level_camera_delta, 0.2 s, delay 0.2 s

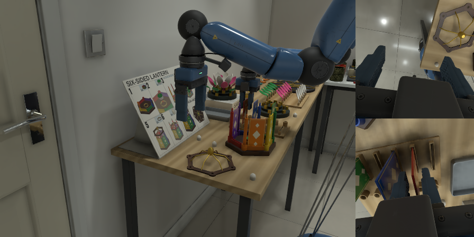R 301 386 1229, 1 100 0, -86 1 51, 24. L 38 254 762, 0 100 0, 51 0 86, 94. Base. Camera 489, 0 34 94, 100 0 0

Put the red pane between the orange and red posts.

R500515500500500500495 L500500500 B500500500
